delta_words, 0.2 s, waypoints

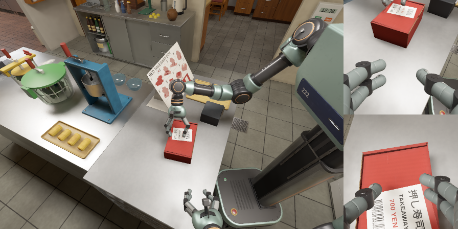R 20 682 450, 1 79 -61, -95 19 24, 54, tips 0 -34 146, 12 33 147, -12 40 148. L 88 642 159, -11 59 80, 99 0 13, 40, tips 0 30 145, 12 -28 146, -12 -27 147. Base. Camera 796, -1 76 65, 100 1 0

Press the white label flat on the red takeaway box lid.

R right 0 close 3t500500500i500500500m500493499 L right 0 open 1t500500500i500500500m500500500 B500500500
